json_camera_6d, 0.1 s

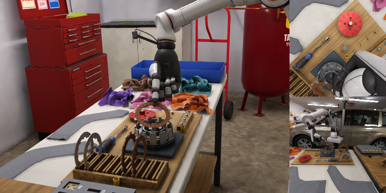R 36 11 1094, -14 72 -68, 8 69 72, 0, tips 21 58 176, 23 76 178, 9 64 89, -15 61 79, -31 59 72. Base. Camera 506, -4 -95 -30
{"arm": {"position": [0.036, 0.011, 1.094], "rotation": [-0.988, -0.047, 0.150, 0.076, 0.693, 0.717], "gripper": 0.000, "thumb": [0.021, 0.058, 0.176], "index": [0.023, 0.076, 0.178], "middle": [0.009, 0.064, 0.089], "ring": [-0.015, 0.061, 0.079], "little": [-0.031, 0.059, 0.072]}, "base": [0.000, 0.000, 0.000]}

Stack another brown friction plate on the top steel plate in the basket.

{"arm": {"position": [0.045, 0.020, 1.117], "rotation": [-0.950, -0.017, 0.312, 0.182, 0.783, 0.595], "gripper": 0.000, "thumb": [0.023, 0.076, 0.170], "index": [0.026, 0.060, 0.171], "middle": [0.009, 0.064, 0.089], "ring": [-0.015, 0.061, 0.079], "little": [-0.030, 0.059, 0.073]}, "base": [0.000, 0.000, 0.000]}
